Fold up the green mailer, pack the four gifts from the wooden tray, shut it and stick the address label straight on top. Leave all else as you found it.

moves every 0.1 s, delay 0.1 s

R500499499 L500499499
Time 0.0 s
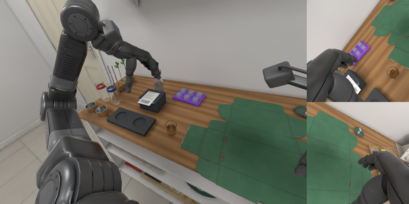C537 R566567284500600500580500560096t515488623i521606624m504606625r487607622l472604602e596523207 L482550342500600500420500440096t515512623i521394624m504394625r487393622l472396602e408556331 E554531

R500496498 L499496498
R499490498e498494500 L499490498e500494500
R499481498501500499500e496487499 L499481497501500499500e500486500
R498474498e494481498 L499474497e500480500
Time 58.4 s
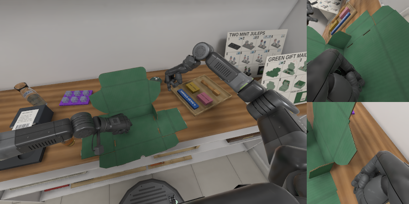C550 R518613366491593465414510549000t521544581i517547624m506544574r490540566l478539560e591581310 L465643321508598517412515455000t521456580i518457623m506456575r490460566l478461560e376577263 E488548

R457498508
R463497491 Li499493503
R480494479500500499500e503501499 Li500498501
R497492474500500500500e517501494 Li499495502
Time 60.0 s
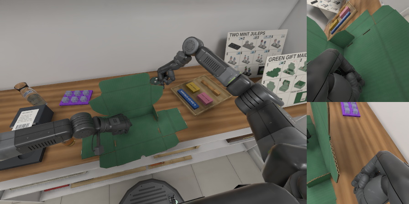C550 R513611366494594465412511546000t521544581i517547624m506544574r490540566l478539560e583579315 L465643320508598516413515453000t521457581i518456623m506456575r490460566l478461560e377577263 E488548

R525509471511508509500e556510458 L498481506i499497501
R523510466512509510500 L499491501500497500500i499496501
R521511465512509511500 Li500499501
R517510469511507510500 Li500498501
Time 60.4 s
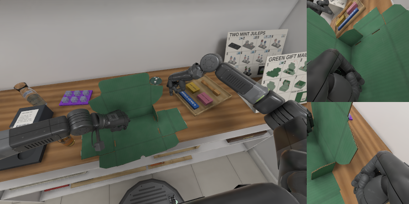C550 R522615356480596482417493555000t521544581i517547624m506544574r490540566l478539560e603583300 L464638323506598516417514446000t521456580i518454624m506456575r490460566l478461560e376576262 E488548

R510505481506504506500
hold
hold
hold
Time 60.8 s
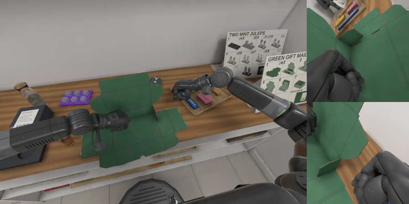C550 R525617350472595491421482558000t521544581i517547624m506544574r490540566l478539560e614582288 L464638323506598516417514446000t521456580i518452625m506456575r490460566l478461560e376577262 E488548

hold
hold
hold
R500499498
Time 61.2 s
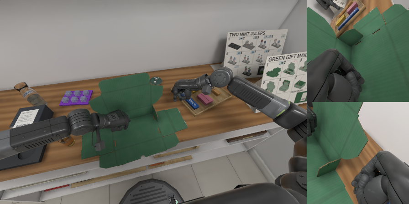C550 R525617350472595490421483558000t521544581i517547624m506544574r490540566l478539560e614582288 L464638323506598516417514446000t521456580i518452625m506456575r490460566l478461560e376577262 E488548

hold
hold
hold
B497500500
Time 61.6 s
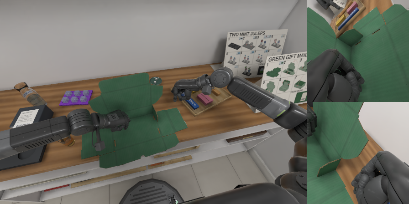C550 R525617350472595490421483558000t521544581i517547624m506544574r490540566l478539560e614582288 L464638323506598516417514446000t521456580i518452625m506456575r490460566l478461560e376577262 E488548

B486500500
B471500500
R501497494501500500500 B459500500
B458499500
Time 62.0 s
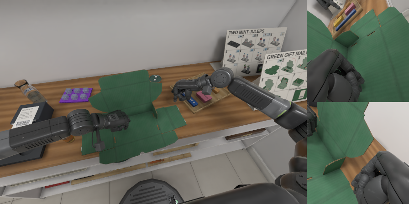C551 R526618348472595490421483558000t521544581i517547624m506544574r490540566l478539560e614582287 L464639321506599516417514446000t521456580i518452625m506456575r490460566l478461560e376576262 E488548

B465499500
B481500500
hold
hold
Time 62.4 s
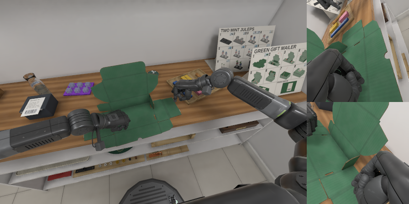C550 R525616351472596491421482558000t521544581i517547624m506544574r490540566l478539560e613582291 L463638324506598517417514446000t521456580i518452625m506456575r490460566l478461560e375577266 E488548

hold
hold
hold
hold
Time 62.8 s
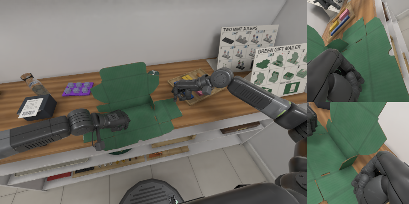C550 R526617349472595490421483558000t521544581i517547624m506544574r490540566l478539560e614582287 L464638322506599516417514446000t521456580i518452625m506456575r490460566l478461560e376576262 E488548

hold
hold
hold
hold
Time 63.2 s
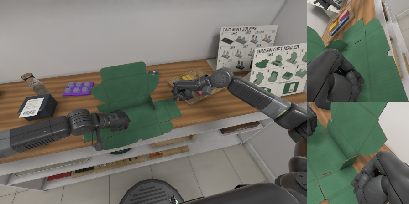C550 R526617350472595490421483558000t521544581i517547624m506544574r490540566l478539560e614582287 L464638323506599516417514446000t521456580i518452625m506456575r490460566l478461560e376577262 E488548

hold
Re498506499
Re495514497
Re492520496
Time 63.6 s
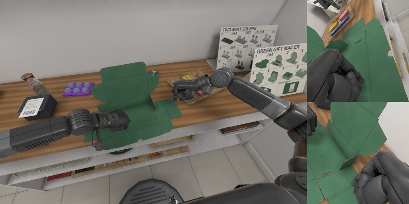C550 R526617350472595491421482558000t521544581i517547624m506544574r490540566l478539560e614582287 L464638323506598516417514446000t521456580i518452625m506456575r490460566l478461560e376577262 E488548

Re491521496
Re491520497
hold
hold
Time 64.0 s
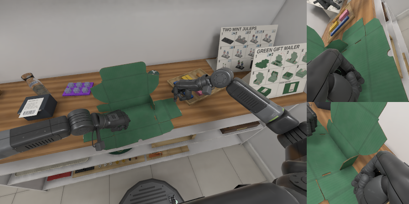C550 R526617350472595490421482558000t521544581i517547624m506544574r490540566l478539560e611590286 L464638323506599516417514446000t521456580i518452625m506456575r490460566l478461560e376576262 E488548

hold
hold
R495507486507502502500 L495501521
R490514474514504504500 L490503542
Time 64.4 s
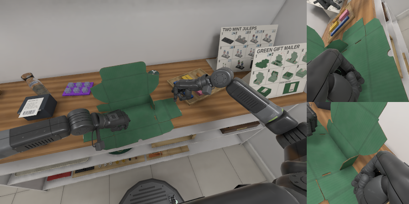C550 R526617350472595491421482558000t521544581i517547624m506544574r490540566l478539560e610591286 L464638323506599516417514446000t521456580i518452625m506456575r490460566l478461560e376576262 E488548

R486518464518504506500 L488505550
R486517465518504507500 L491508540
R484517464517503508500e507515459 L494515523
R483518464516502509500e500523455 L497518510
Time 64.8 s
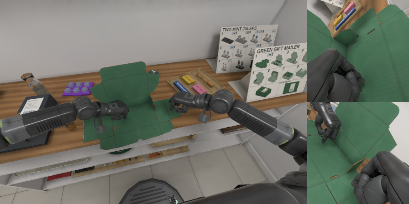C550 R520625336463591517427460556000t521544581i517547624m506544574r490540566l478539560e617594269 L460642341506599516417514446000t521456580i518452625m506456575r490460566l478461560e381575271 E488548

R480518465515500511500e495527455 L498514502
R479519466514499512500e492525458 L497511499500500501500i499497501
R477519469512497513500 Li499496501
R475519470511496514500 Li499495502
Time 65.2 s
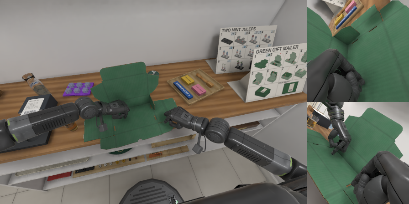C550 R512631326451581532434442547000t521544581i517547624m506544574r490540566l478539560e615602257 L460643343507598517417516447000t521456580i518455623m506456575r490460566l478461560e382576273 E488548

R474520471510494515500
R473520470510494516500 Li499494502
R474520471510494516500
R476521474509494515500 Li498493502
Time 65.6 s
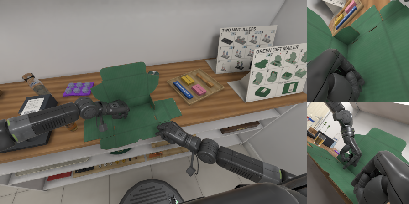C550 R502638314434564538445423533000t521544581i517547624m506544574r490540566l478539560e613606253 L460643343507598517417516447000t521456580i518455623m506456575r490460566l478461560e382576273 E488548

R482525483507495511500
R489527493504497508500
R494520499 Li498492503
Li498491503
